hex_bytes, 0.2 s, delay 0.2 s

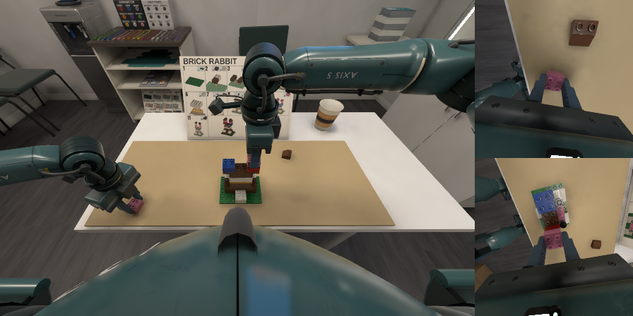R 41 319 279, 0 100 0, -1 0 100, 31. L -299 455 221, 0 100 0, 28 0 96, 31. Base. Head 0 49. Camera 1214, 0 75 66, 100 0 0

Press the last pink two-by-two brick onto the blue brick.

8067F984D800800800FC9800800800800800800FFC800800800800800
